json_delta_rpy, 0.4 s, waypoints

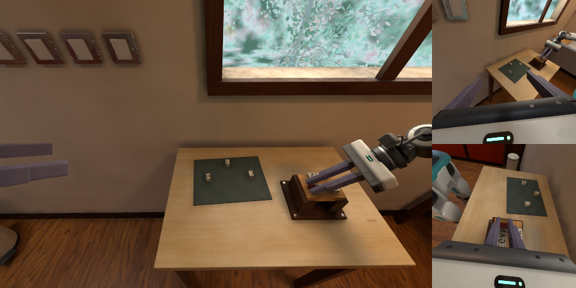R 416 -302 905, 2 71 -70, 100 -4 0, 21. L 375 294 1109, 56 -65 -50, -61 -74 27, 128. Base. Camera 150 -3 1349, 72 -3 -70, -4 -100 0

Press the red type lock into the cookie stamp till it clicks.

{"right": {"position": {"x": 0.7, "y": -0.8, "z": -3.9}, "rotation": {"roll": -0.6, "pitch": 0.0, "yaw": -0.2}, "grip": 0.09}, "left": {"position": {"x": 1.3, "y": -0.7, "z": -0.3}, "rotation": {"roll": 0.0, "pitch": 0.1, "yaw": 0.0}}}
